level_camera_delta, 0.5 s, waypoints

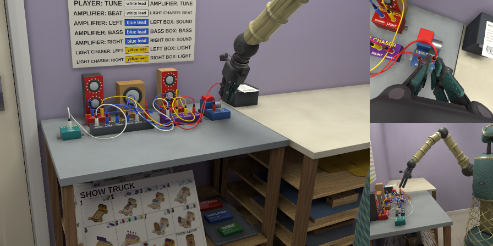R 169 402 1443, -20 88 43, 91 0 42, 10. Base. Camera 503, 1 34 94, 100 -3 0

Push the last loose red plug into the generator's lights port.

R501535501501500499495 B500500500
